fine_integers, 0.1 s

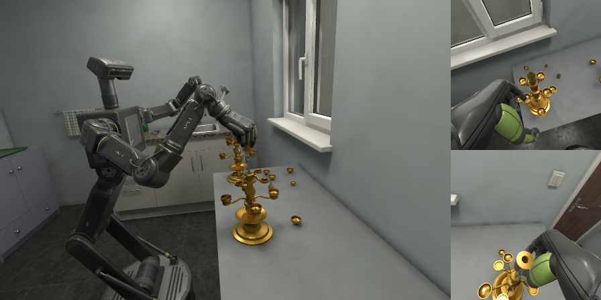R 598 -311 367, 19 31 -93, 84 -54 -1, 10, tips 15 29 124, 15 63 125, 7 45 63, -10 43 56, -22 42 51. L 476 259 414, -12 -36 -92, -98 -11 17, 41, tips 15 -8 124, 15 -85 126, 6 -44 74, -10 -40 66, -21 -39 59. Base. Camera 494 -1057 572, 3 96 -28, 100 -6 -8
59837,-31090,36654,-25651,-13940,-4738,987,1516,2914,12395,1540,6275,12502,679,4527,6282,-1005,4296,5587,-2210,4220,5093,47590,25894,41353,20963,-18138,2167,4115,1477,-838,12431,1460,-8543,12565,640,-4362,7381,-1005,-3994,6637,-2150,-3938,5944,0,0,0

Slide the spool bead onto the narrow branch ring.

59772,-31028,35994,-25708,-14100,-4877,0,1588,4419,11978,1768,4877,12016,677,4535,6285,-1018,4317,5568,-2175,4225,5102,47600,25909,41346,20962,-18136,2160,4126,1475,-806,12431,1465,-8615,12567,641,-4363,7391,-1008,-3995,6641,-2138,-3955,5941,11,0,1
